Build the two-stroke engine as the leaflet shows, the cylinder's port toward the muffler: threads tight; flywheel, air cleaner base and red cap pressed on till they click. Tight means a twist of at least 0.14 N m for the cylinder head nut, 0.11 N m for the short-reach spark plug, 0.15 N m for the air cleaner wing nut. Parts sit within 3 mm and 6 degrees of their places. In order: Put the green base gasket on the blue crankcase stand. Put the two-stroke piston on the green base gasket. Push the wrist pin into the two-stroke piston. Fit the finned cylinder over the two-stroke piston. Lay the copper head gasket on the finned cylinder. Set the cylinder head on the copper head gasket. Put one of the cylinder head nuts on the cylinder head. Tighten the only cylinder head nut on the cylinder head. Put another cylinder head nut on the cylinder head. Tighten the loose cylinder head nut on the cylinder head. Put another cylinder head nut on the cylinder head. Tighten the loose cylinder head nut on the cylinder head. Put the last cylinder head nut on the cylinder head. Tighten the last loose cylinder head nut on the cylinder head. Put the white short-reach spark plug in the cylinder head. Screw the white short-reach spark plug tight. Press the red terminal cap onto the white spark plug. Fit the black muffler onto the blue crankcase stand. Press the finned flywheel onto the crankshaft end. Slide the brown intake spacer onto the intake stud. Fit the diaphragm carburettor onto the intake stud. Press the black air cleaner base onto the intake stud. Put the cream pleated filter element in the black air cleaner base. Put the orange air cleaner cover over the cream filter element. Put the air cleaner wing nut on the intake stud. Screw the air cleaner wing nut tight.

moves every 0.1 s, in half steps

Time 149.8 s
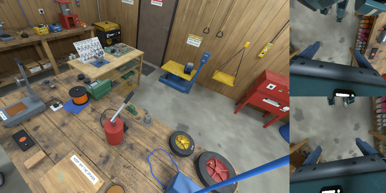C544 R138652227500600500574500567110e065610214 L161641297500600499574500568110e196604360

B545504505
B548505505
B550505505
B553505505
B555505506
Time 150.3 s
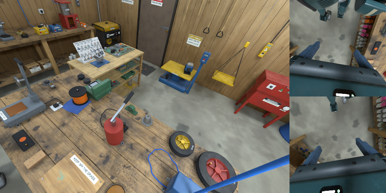C544 R160652210500600500573500568110e087610196 L181641280500600499573500569110e215604344

B558506506
B560506506
B562506506
B563506507
B566506507
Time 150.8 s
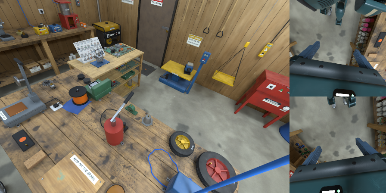C544 R187652190500600500571500570110e114610174 L206641260500600499571500571110e239604325

B568507507
B569507507
B570507507
B572507508
B573507508
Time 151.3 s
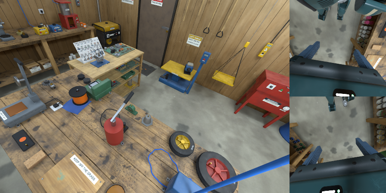C544 R218652168500600500569500572110e146610149 L236641239500600499569500572110e267604304

B574507508
B575507507
B576507508
B576508508
B577508508
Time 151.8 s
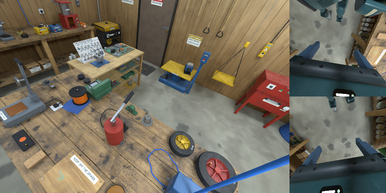C544 R253652144500600500567500574110e182610124 L268641215500600500567500574110e297604282

B577508508
B578507508
B577507508
B576507508
B576508508
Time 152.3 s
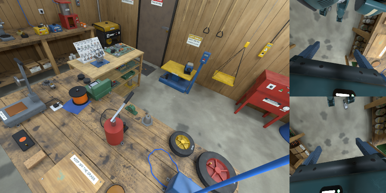C544 R290652121500600500565500576110e219610099 L303641193500600500564500576110e330604260

B576508508
B576507508
B575507507
B574507507
B573507508
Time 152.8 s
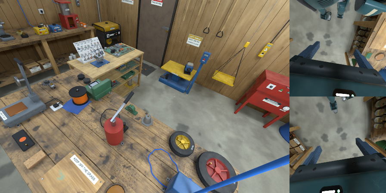C544 R326652099500600500563500578110e256610075 L337641172500600500562500578110e362604240

B571507508
B570507507
B568507507
B567507507
B565506507
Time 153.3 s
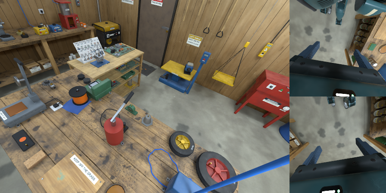C544 R360652081500600500561500580110e290610055 L369641153500600500560500580110e392604222

B563506506
B561506506
B559506506
B557505506
B555505506
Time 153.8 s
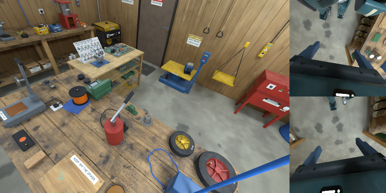C544 R390652065500600500559500581110e321610037 L397641138500600500558500581110e419604207

B552505506
B549505505
B547504504
B544504504
B541504505
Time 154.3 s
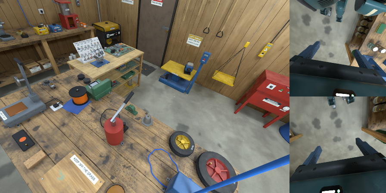C544 R414652053500600500557500582110e346610024 L420641126500600500557500582110e440604196

B538504504
B535503504
B532503503
B529503503
B526503503
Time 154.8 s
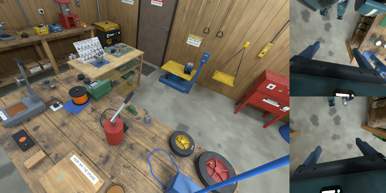C544 R432652045500600500556500583110e364610015 L437641118500600500556500583110e456604188

B522502502
B519501502
B516501502
B513501501
B509501501
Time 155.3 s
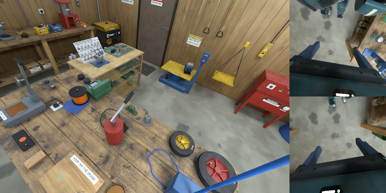C544 R441652041500600500555500583110e373610010 L445641114500600500555500584110e464604184

B505501501
hold
hold
hold
hold
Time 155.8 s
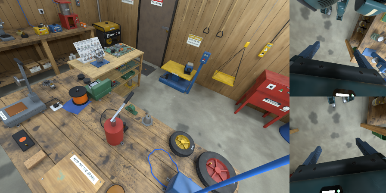C544 R442652041500600500555500583110e374610010 L446641113500600500555500584110e465604184

hold
hold
B503499501
B507499503
B511498504
B515497506
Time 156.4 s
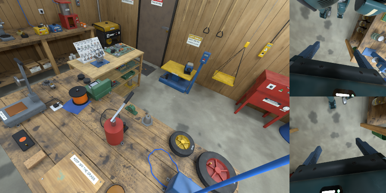C544 R444652039500600500555500584110e377610008 L448641112500600499554500584110e466604182

B519497507
B522496508
B525495510
B529495511
B532495512
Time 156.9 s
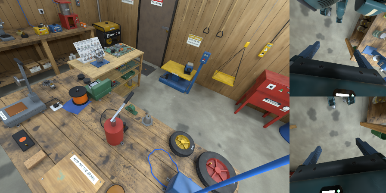C544 R456652033500600500552500585110e390610000 L458641106500600499551500586110e473604177

B535494514
B539493515
B542492516
B545492517
B548492519
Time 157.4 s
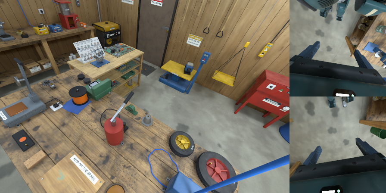C544 R477652023500600500547500588110e413610000 L474641096500600500546500589110e486604168

B551492520
B554491520
B556490521
B559490523
B561490524
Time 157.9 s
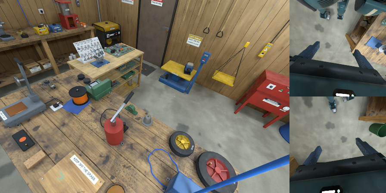C544 R506652011500600500540500592110e445610000 L498641084500600500539500592110e504604156

B563489524
B565489525
B567489526
B569489526
B570489526
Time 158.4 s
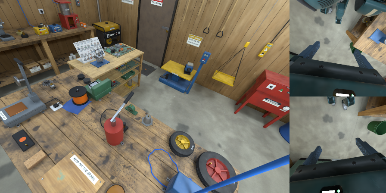C544 R543652001500600500531500595110e486610000 L528641072500600500530500595110e527604145

B572488527
B573488528
B574488529
B574488529
B575488529
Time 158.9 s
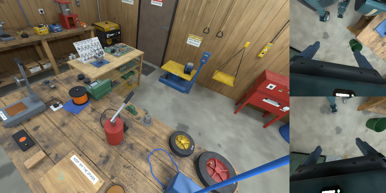C544 R585652000500600500521500598110e533610000 L562641062500600500520500598110e553604134

B576488529
B576488529
B576487529
B576487529
B576488529
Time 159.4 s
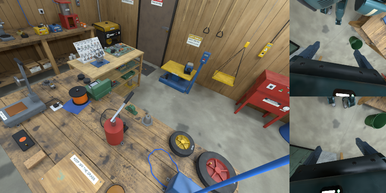C544 R629652000500600500510500600110e583610000 L599641056501600500509500600110e582604127

B575488529
B574488529
B574488528
B573488528
B571488527
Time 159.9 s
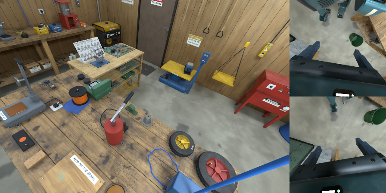C544 R672652000500600500499500600110e633610000 L635641054501600500499500600110e611604122

B570489527
B569489526
B567489526
B565489525
B563489524
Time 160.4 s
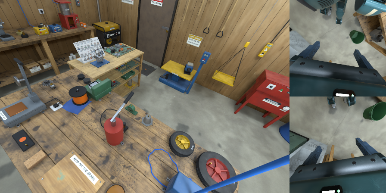C544 R711652000500600500489500599110e679610000 L668641055500600500489500599110e637604121

B561490523
B558490522
B556491522
B553491521
B551491520
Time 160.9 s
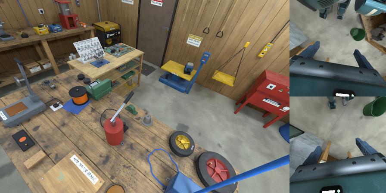C544 R744652004500600500481500598110e717610000 L696641059500600500480500598110e660604122

B548491518
B545492517
B542493516
B538494515
B535494513
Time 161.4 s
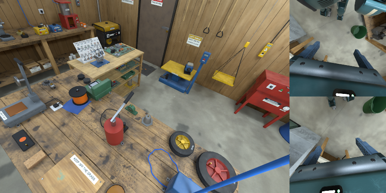C544 R768652011500600500475500597110e746610000 L717641063500600500474500597110e677604124

B532494512
B529495511
B525496510
B521496508
B518496507
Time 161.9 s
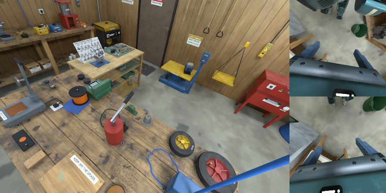C544 R783652017500600500471500596110e764610000 L730641067500600500470500596110e687604125

B514497506
B511498504
B507499502
hold
B501500501
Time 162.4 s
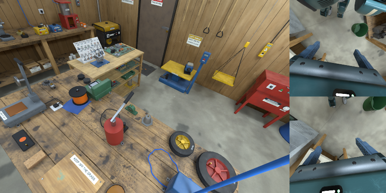C544 R788652019500600500470500595110e770610000 L735641068500600500469500595110e691604126

B504500503
B508500505
B511500507
B515500509
B518500511
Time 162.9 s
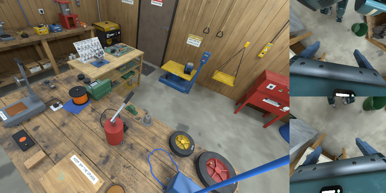C544 R792652022500600500468500595110e775610000 L737641070501600500467500594110e693604128

B521500513
B524500516
B528500518
B531500520
B534500521
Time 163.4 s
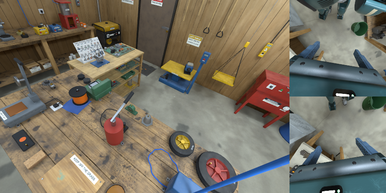C544 R805652033500600500462500593110e792610000 L747641078501600500462500592110e699604132

B537500523
B540500525
B543500527
B546501529
B549501531
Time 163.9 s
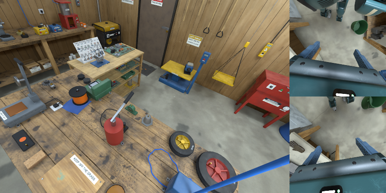C544 R823652052500600500453500588110e818610000 L761641091501600500453500588110e709604141

B551501532
B554501534
B556501536
B558501537
B561501538
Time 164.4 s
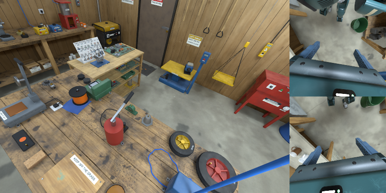C544 R845652080500600500442500582110e849610006 L779641110501600500442500581110e720604153

B563501539
B565501541
B566502542
B568502543
B570502544
